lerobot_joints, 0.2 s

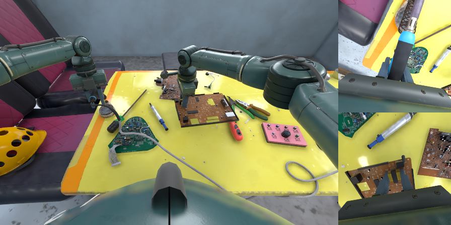R joints 83 7 -100 48 94 -77 -58, 591 -62 699, 0 2 -100, 99 16 0, 30. L joints 88 36 -100 62 103 -91 47, 535 279 743, -25 -5 -97, 37 -93 -5, 26. Torso joints 235. Base. Head 0 48. Camera 109 0 1161, 67 0 -74, 0 -100 0
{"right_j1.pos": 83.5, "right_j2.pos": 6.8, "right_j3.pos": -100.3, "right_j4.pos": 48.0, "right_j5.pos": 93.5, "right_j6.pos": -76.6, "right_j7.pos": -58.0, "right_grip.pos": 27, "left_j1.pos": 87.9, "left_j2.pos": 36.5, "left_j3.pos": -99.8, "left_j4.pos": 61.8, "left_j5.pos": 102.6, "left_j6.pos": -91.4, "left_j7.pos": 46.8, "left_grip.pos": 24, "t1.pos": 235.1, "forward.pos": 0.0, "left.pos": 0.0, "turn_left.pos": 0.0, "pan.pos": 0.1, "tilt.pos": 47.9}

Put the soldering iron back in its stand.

{"right_j1.pos": 78.7, "right_j2.pos": -1.0, "right_j3.pos": -100.3, "right_j4.pos": 35.3, "right_j5.pos": 91.8, "right_j6.pos": -74.3, "right_j7.pos": -62.5, "right_grip.pos": 0, "left_j1.pos": 87.9, "left_j2.pos": 36.5, "left_j3.pos": -99.7, "left_j4.pos": 61.8, "left_j5.pos": 102.7, "left_j6.pos": -91.5, "left_j7.pos": 46.7, "left_grip.pos": 0, "t1.pos": 235.3, "forward.pos": -0.1, "left.pos": 0.0, "turn_left.pos": 0.0, "pan.pos": 0.0, "tilt.pos": 47.9}
